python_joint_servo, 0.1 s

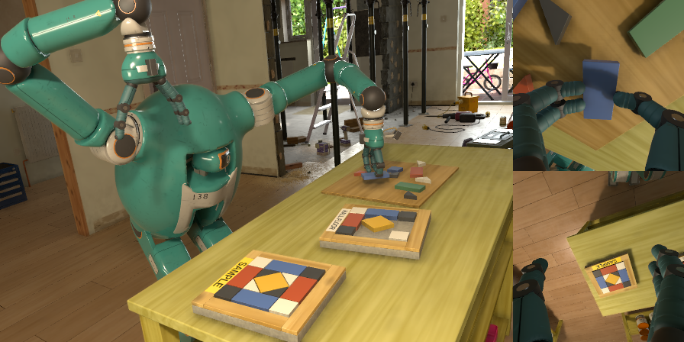R joints 27 135 40 107 141 -101 -42, 356 -256 326, 0 0 -100, 0 100 0, 126, tips 0 -75 146, 12 74 147, -12 74 147. L joints 104 110 -82 119 -80 75 -5, 417 413 41, 0 0 -100, 79 -61 0, 31, tips 0 25 130, 12 -23 131, -12 -23 131. Torso joints 332. Base. Camera 1192 -651 468, -76 59 -28, 64 76 -10
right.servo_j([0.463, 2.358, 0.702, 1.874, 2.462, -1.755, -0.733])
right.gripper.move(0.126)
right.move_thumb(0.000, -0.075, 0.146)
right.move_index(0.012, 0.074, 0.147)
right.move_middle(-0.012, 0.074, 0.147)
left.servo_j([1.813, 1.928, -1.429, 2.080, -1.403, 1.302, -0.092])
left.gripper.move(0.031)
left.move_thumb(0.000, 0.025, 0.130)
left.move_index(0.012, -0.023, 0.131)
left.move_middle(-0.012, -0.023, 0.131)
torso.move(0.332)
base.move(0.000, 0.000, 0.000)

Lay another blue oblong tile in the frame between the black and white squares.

right.servo_j([0.462, 2.358, 0.702, 1.873, 2.461, -1.755, -0.734])
left.servo_j([1.847, 1.814, -1.373, 2.053, -1.401, 1.374, -0.044])
left.gripper.move(0.016)
left.move_thumb(0.000, 0.018, 0.127)
left.move_index(0.012, -0.017, 0.129)
left.move_middle(-0.012, -0.017, 0.129)
